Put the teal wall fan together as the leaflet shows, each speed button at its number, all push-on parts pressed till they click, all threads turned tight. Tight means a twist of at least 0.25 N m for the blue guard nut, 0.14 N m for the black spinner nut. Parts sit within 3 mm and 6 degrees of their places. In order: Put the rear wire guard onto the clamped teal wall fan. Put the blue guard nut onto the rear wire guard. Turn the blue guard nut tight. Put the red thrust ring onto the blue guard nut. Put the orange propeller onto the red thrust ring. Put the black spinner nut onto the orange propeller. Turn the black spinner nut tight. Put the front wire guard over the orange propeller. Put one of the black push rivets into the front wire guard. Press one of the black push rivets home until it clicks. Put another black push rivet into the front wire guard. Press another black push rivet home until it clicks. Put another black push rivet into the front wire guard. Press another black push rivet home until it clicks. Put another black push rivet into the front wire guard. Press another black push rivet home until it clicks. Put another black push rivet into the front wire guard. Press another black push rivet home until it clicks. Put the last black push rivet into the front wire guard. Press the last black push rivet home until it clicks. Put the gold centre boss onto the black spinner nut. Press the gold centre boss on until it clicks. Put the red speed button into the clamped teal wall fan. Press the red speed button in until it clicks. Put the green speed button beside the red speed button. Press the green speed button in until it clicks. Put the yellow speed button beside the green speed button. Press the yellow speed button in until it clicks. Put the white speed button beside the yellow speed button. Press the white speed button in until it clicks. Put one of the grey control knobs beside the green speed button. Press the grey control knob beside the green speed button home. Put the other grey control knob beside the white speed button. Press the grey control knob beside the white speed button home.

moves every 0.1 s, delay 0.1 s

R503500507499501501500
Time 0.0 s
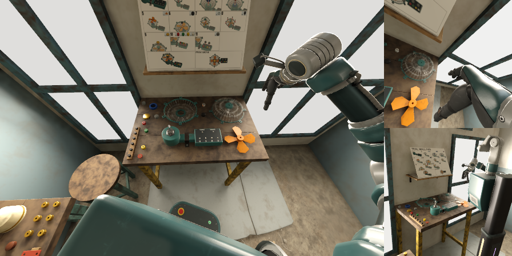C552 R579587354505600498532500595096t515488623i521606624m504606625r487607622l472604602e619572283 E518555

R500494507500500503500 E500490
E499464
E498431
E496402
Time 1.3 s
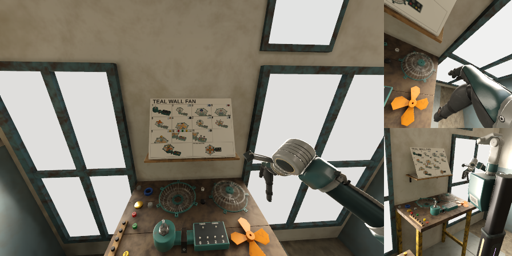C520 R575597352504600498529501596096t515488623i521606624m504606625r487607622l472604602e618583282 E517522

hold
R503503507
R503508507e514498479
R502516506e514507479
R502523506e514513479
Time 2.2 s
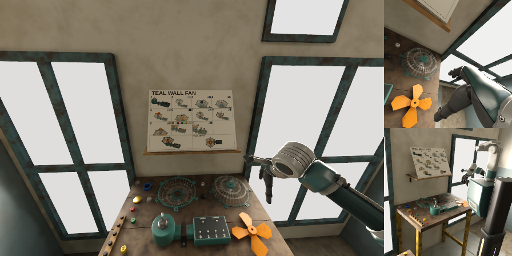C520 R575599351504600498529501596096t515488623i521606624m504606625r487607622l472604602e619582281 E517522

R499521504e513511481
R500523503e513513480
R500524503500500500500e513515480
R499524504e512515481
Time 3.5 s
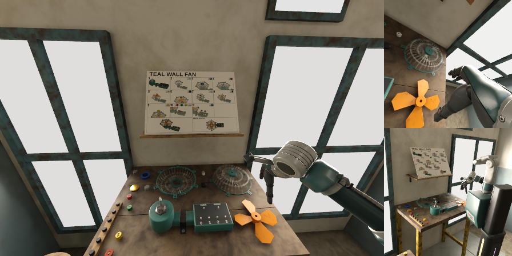C520 R575597350505600498529500596096t515488623i521606624m504606625r487607622l472604602e619583280 E517522

E483509
E455525
E420545
E392561
E382567
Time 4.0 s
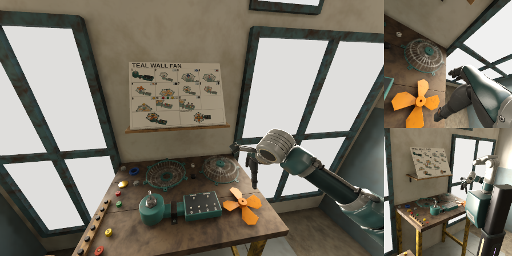C524 R558596359505600499516500599096t515488623i521606624m504606625r487607622l472604602e611581295 E509527

E392561
E422544
hold
hold
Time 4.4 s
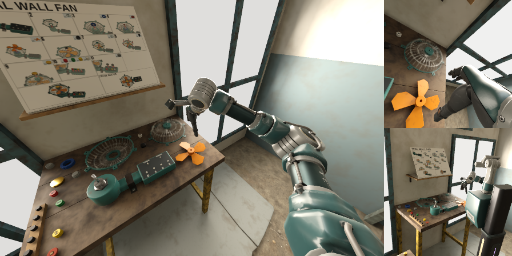C539 R498591370505600501472500596096t515488623i521606624m504606625r487607622l472604602e573577336 E483541

hold
hold
hold
hold
hold
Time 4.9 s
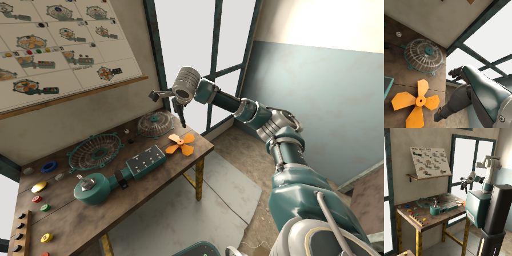C541 R488590370505600501465500594096t515488623i521606624m504606625r487607622l472604602e566576340 E479543

hold
Ri501500500r500489501l500498501
Ri502500500m501500500r500458494l502476507
Ri502500500m502500500r502437467l506446496
Rm502500500r503451448l507440468
Rr502479458l504463455
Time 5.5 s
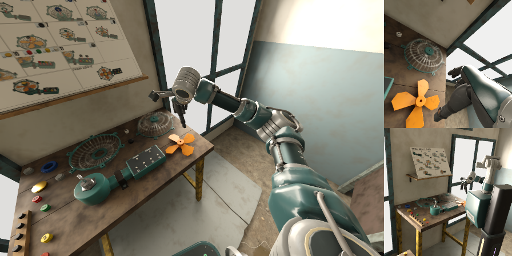C541 R488590370505600501465500594096t515488623i523605624m505606625r488560612l475575609e566576340 E479543

Rl501490466
Rl500500487
Rr500500498l501500496
Rr500500498l501500498 B500504504
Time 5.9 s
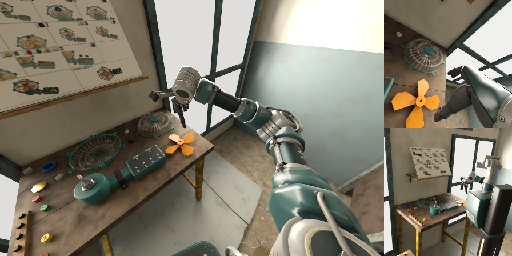C541 R488590370505600501465500594096t515488623i523606624m506606625r490539570l478538563e566576340 E479543

Rr500500498 B500516516
Rr500500498 B500532533
R493499502l500501499 B499547549
B498557559
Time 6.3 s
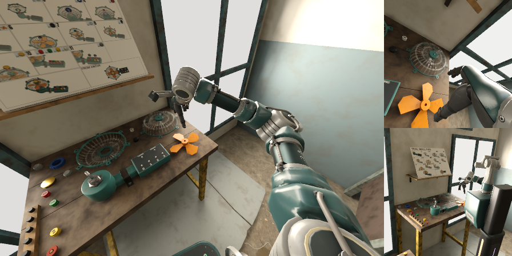C541 R487591370504600501465500594096t515488623i523606624m506606625r490539568l479538561e563576340 E479543

Rr500501499l500501499 B497562564
B497562565
B497557561
B497547552
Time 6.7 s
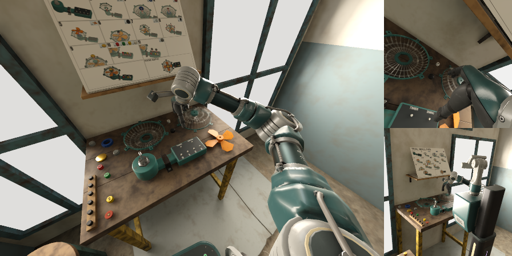C541 R488590370505600502465500594096t515488623i523606624m506606625r490540567l479539560e566576341 E479543

B496533538
B497517521
hold
hold
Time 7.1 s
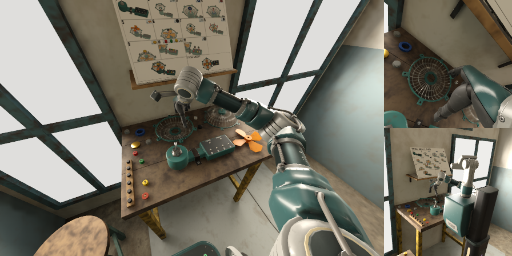C541 R490590371505600502465500594096t515488623i523606624m506606625r490540567l479539560e569576341 E479543

hold
hold
hold
hold
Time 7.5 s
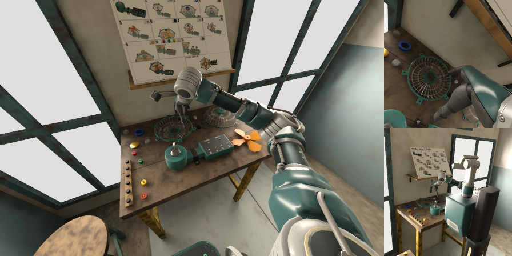C541 R489591371505600501465500594096t515488623i523606624m506606625r490540567l479539560e567576341 E479543

hold
R497499504
hold
hold
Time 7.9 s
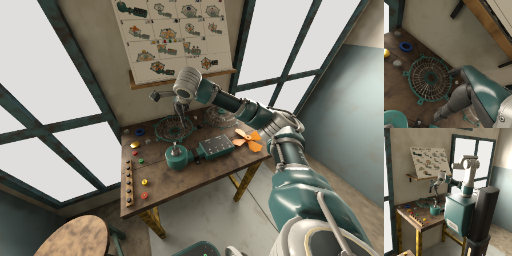C541 R489590371505600502465500594096t515488623i523606624m506606625r490540567l479539560e567576341 E479543

R496503502501492500500t500503501i500494501m500497500
R494505500502483499500t500509501i500488501m500491500
R491507497503471498500t500512501i500486501m500488500
R487507496504463497500t500512500i501488500m500488500
